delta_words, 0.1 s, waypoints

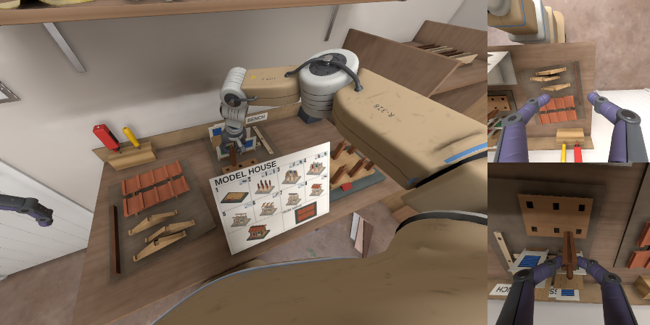R -46 487 475, -10 96 24, -92 0 -38, 15, tips 0 -15 145, 0 16 146. L -379 278 88, 0 100 0, -93 1 -37, 60, tips 0 38 146, 0 -38 147. Base. Head -21 50. Camera 644, 0 77 64, 100 0 0

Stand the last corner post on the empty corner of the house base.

R right 52 up 16 away 12 tipaway 0 close 14t500526486i500462476 L right 0 tipaway 0 close 1t500500501i500499500 B500500500
